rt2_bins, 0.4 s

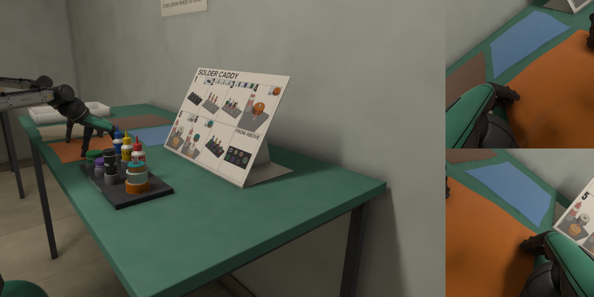R 425 -139 14, 4 9 -100, 100 -9 3, 96, tips 15 -12 123, 21 104 125, 4 105 125, -12 105 122, -28 102 104. L 446 52 14, 1 -9 -100, -99 16 -2, 96, tips 15 11 123, 21 -103 125, 4 -105 125, -12 -104 122, -28 -103 103. Base. Camera 11 -1115 334, 67 68 -30, 71 -70 0

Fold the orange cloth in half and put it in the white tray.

0 128 128 128 128 128 128 87 128 149 131 127 115 131 128 123 129 128 122 128 128 126 129 128 128 128 128 128 128 14 129 126 128 128 129 128 128 130 128 128 130 128 128 128 128 128 128 128
